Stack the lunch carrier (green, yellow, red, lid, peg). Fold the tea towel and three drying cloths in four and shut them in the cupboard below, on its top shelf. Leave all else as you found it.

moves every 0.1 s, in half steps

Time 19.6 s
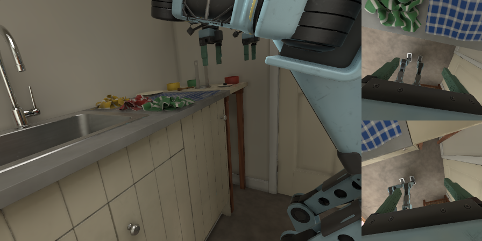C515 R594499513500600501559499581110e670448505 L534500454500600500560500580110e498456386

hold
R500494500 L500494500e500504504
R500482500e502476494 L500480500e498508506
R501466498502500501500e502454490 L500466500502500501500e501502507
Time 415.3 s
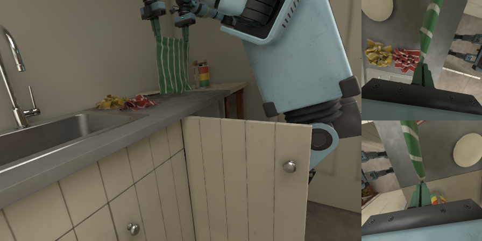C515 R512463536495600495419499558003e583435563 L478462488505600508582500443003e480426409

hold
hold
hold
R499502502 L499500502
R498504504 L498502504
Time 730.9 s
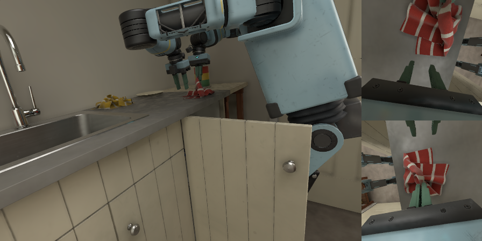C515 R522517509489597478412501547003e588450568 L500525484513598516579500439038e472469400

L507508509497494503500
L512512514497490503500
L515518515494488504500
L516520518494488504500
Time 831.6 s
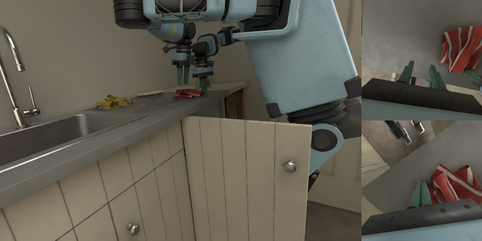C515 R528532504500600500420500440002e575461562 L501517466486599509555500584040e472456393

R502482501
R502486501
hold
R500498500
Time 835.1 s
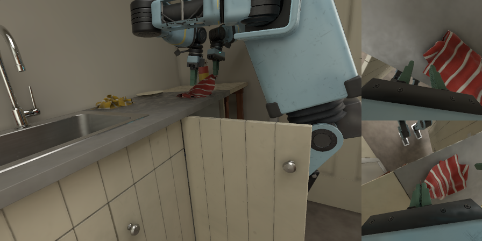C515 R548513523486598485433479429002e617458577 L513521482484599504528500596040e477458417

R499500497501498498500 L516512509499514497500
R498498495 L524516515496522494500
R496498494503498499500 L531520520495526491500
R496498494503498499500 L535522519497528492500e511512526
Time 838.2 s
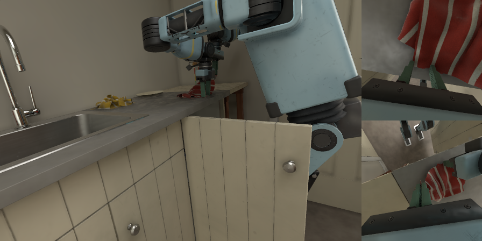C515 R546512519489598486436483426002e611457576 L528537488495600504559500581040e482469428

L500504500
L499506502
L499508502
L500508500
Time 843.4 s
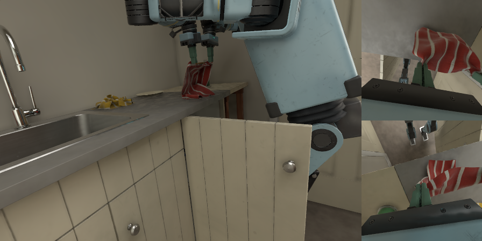C515 R541493515495599491442490419002e600446572 L517494481507600507558490581002e475451410

R487432484500500496500e480460485 L486432481497500497500
R486432483498500495500 L484432480
R486432483 L484430480496500498500
R487434484499500497500 L489434480
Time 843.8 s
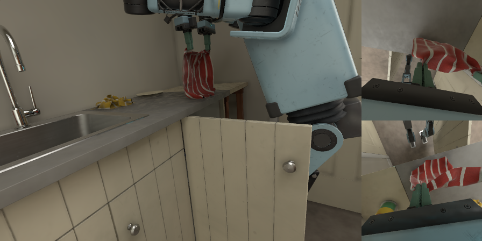C515 R538478512498599490441491420002e595438568 L513479477509599505558491581002e476444406

R492432483498500495500 L491432481497500497500e507464488
R497432481498500495500 L498432480495500496500e511454485
R502432479497500497500 L504432480496500494500e515446485
R509432478496500494500 L508432477496500494500e517444481
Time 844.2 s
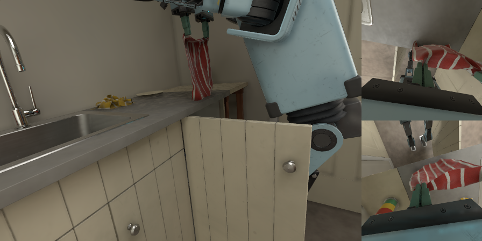C515 R537463508501599489441491420002e592430564 L513464472512599502558491581002e478434403

R511432479494500493500e496480490 L510432476496500494500e522440479
R509438480496500494500e493468480 L510438481496500494500e521452487
R508448482496500494500e496466479 L509448484495500496500e515470496
R505464487 L507464488497500497500e510482498
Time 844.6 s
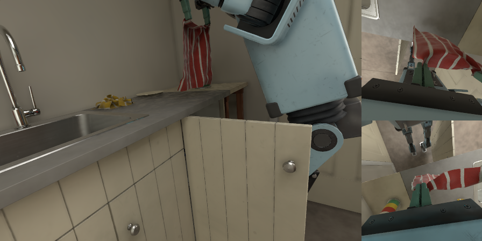C515 R540450503506599485440491420002e590424559 L515451468516599499557491582002e482424400

R502480494 L505480493499500497500
R501492498 L501492498
hold
L500500500
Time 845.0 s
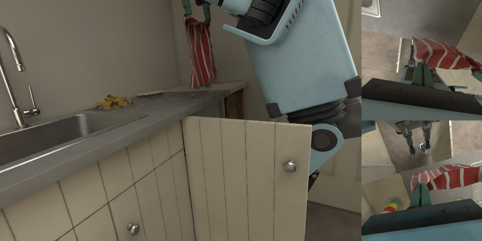C515 R540447502506599485440491420002e590422558 L515448467517599499557491582002e483423400

hold
hold
hold
hold
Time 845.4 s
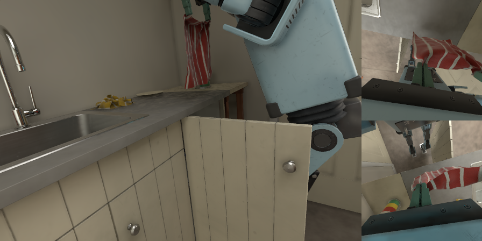C515 R540447502506599485440491420002e590422558 L515448467517599499557491582002e483423400

hold
hold
hold
hold
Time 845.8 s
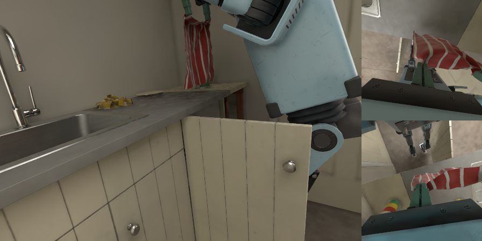C515 R540447502506599485440491420002e590422558 L515448467517599499557491582002e483423400

hold
hold
hold
hold
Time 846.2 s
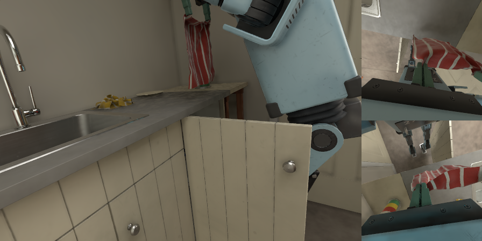C515 R540447502506599485440491420002e590422558 L515448467517599499557491582002e483423400

hold
hold
hold
hold
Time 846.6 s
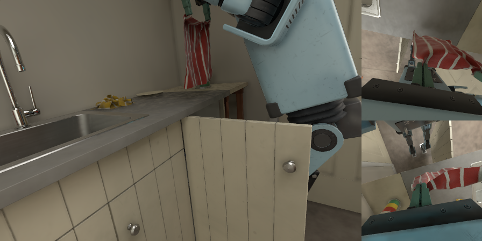C515 R540447502506599485440491420002e590422558 L515448467517599499557491582002e483423400

hold
hold
hold
hold
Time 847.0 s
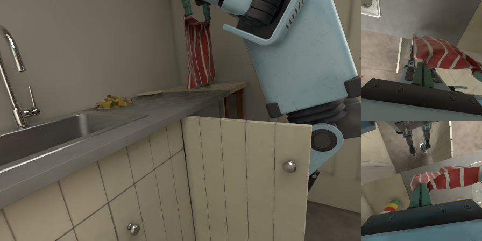C515 R540447502506599485440491420002e590422558 L515448467517599499557491582002e483423400

hold
hold
hold
R503502497499500497500 L503502499498500499500
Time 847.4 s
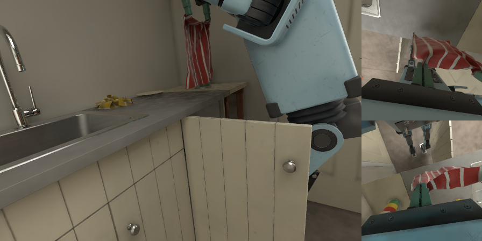C515 R540447502506599485440491420002e590422558 L515448467517599499557491582002e483423400

R507502494498500495500 L507502494497500497500
R515504489495498491500 L516504487495500491500
R523506482490498487500 L523506482492500488500
R529508478489500485500 L529508478489500485500
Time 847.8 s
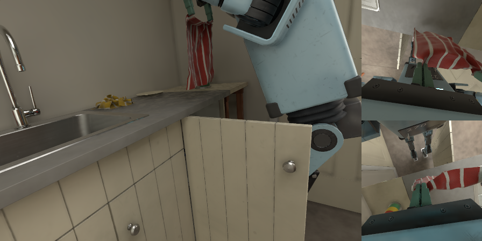C515 R543448500511598482440492420002e589423559 L518449465521598496557491582002e482424400

R533508475487500484500 L530508476487500484500
R531508474487500484500e504506506 L530510476487500484500
R527510477487500484500 L529510478487500484500
R523512482490500487500 L523512482490500487500
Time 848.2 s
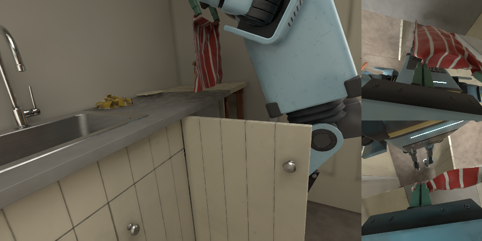C515 R550450495524593472439492421002e589425560 L525451459534593486556492583002e481427399

R518514488491500490500 L516514487492500488500
R515512491493500491500 L513514490493500491500
R511514489495500491500 L513514490494500493500
R510518491496500494500 L510516491496500494500
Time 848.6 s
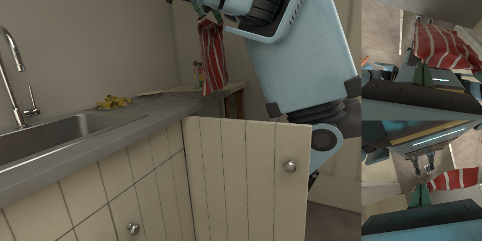C515 R553453492530590467438492422002e589428561 L528454457540590481555493583002e479430399

R509520493496500494500 L508520492496500494500
R506526496 L506526496498500495500
R503532497499500497500 L503532499499500497500
R503536499e505512509 L501536498
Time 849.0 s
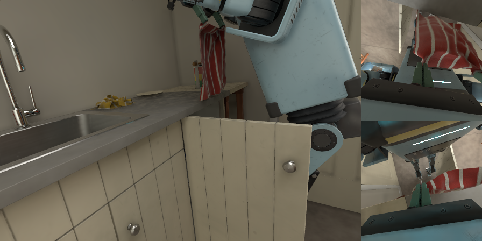C515 R555459491533588466438493422002e588432563 L530459456543588480555492583002e477433398

R500538500 L501538498
R500538500 L500538500
R500538500 L499538502
R497536503499500502500 L497536503
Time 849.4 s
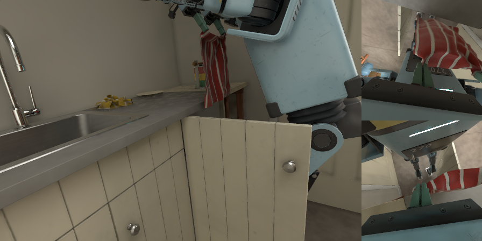C515 R555467491533588466438493422002e588436564 L530468456543588480555492583002e476438398

R492532508501500503500 L491532507501500503500e498506499
R480526517505500504500 L480526517502500505500
R471518522504500506500e500500500 L470518524506500507500
R478510517e500500500 L478510517
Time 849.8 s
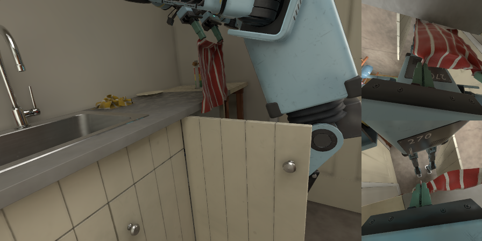C515 R552472493531589467438492422002e588438565 L527473458541589481555493583002e475439398

R491504507501500503500
hold
R503498499
hold
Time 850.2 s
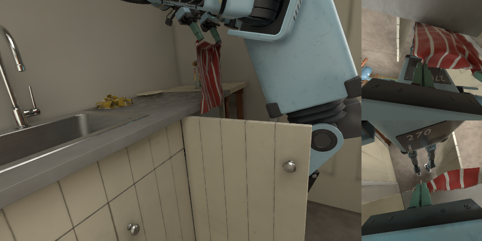C515 R550473495530590468438492422002e588438565 L525474459540590482555492583002e475440399

hold
R480504516503500503500 L480506516503500503500
R461510531506500507500 L461510531506500507500
R451514538508500508500 L451512538507500509500
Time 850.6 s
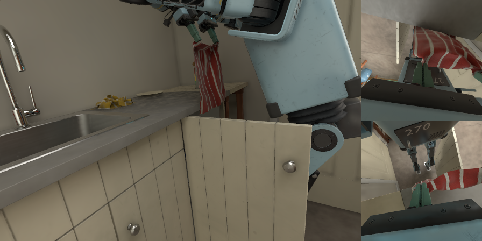C515 R546474498527591469439492422002e587439565 L521475463538591484555492583002e475440400

R451514538509500510500e494500498 L451512538507500509500
R454512537509500510500e493496495 L454512537507500509500
R456512536507500509500e493502497 L455512535507500509500
R456518536505498509500e488510497 L455516535507500509500
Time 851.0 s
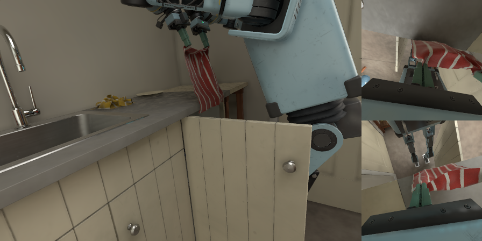C515 R535477506521594474439492421002e585439564 L510478471532594488556492582002e476441403

R456520536506500507500e490510498 L457520534505500509500
R457518534506500507500e489506495 L457518534506500507500
R461520531506500507500e487506495 L458520532504500506500
R459522530506500507500e488512497 L459522530504500506500
